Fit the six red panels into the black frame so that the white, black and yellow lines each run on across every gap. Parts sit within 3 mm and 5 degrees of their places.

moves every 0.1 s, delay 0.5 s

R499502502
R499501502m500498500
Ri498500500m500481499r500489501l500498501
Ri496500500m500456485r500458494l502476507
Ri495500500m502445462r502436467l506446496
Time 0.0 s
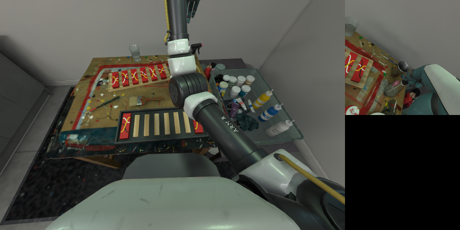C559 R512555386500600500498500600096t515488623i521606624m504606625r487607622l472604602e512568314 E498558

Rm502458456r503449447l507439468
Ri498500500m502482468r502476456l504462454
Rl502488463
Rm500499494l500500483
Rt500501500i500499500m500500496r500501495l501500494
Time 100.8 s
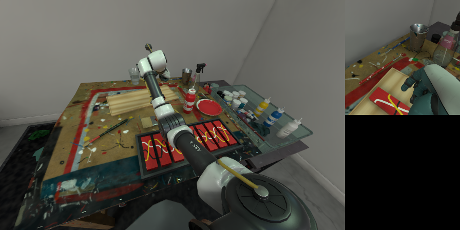C544 R486591426461585536575506566036t515511624i515581626m506543574r490540566l478540560e507588325 E461537

hold
hold
hold
R498507502
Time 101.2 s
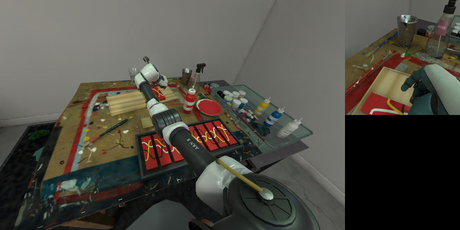C544 R487608434473585545586501550036t515511624i515581626m506543574r490540566l478540560e502582325 E461537

R498513501
R498518501
R498518501
R498517502
R497515502t500505500i499495500
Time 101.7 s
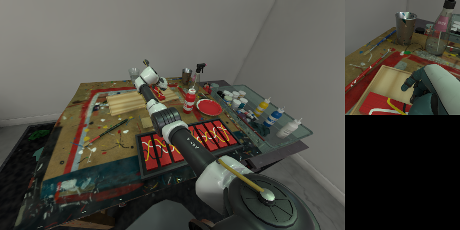C544 R487610434474585546587500549036t515511624i515581626m506543574r490540566l478540560e502581326 E461537

R497512502
R498509503t500505500i500495500
Rt500504500i500494500
R498503503t500504500i500494500
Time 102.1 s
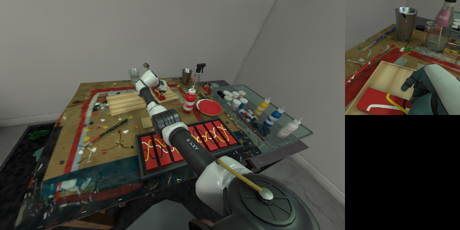C544 R487616434474585546587500549036t515511624i515581626m506543574r490540566l478540560e502583325 E461537

Ri500498500
Rt501504500i501495499
Rt501511499i502488498m500500498r500500497l501500498
Rt501518497i502482496m500500497
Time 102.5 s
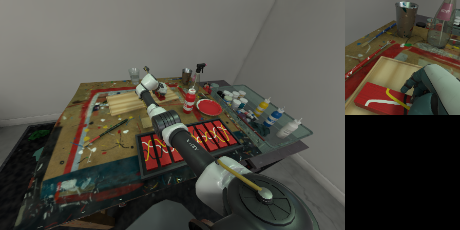C544 R487620434474585546587500549029t515516624i515577626m506543574r490540566l478540560e502584325 E461537

Rt501519496i502482496m500500497r500500497l501500497
Rt501520495i502481495m500500497r500500497
Ri502480495m500500497r500500497l500500498
Rt501519496m500500497r500500497l500500498
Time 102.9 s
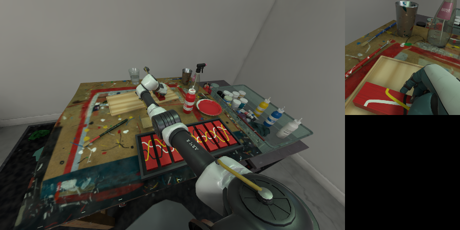C544 R487620434474585546587500549027t515517624i515574626m506543574r490540566l478540559e502584325 E461537

Rm500500497r500500497l500500498
R498498502
R498492502m500500497r500501497l500501498
R498483502
R498472502
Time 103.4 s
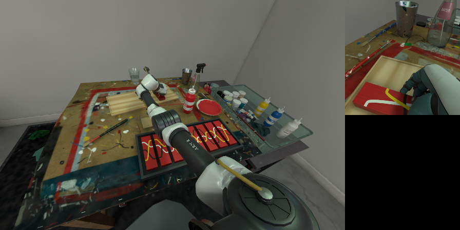C544 R487620434474585546587500549025t515519624i515573625m507543570r490540562l479540556e502584325 E461537

R498469502m500501498r499501499l500501498
R498474502
R498486502
R498495502m500501499r500502499
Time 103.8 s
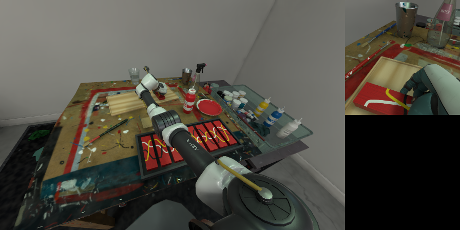C544 R487619434474585546587500549025t515518624i514573625m507543566r490540559l479540554e502584325 E461537

hold
hold
hold
B499502499
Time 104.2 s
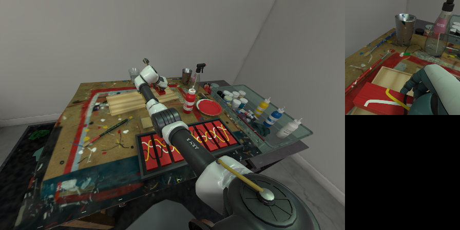C544 R487607434474585546587500549025t515518624i514573625m507544564r490541557l478541551e502582325 E461537

B496509496
B492519491
R497499500501500500500 B487530487
R497499499 B483538484
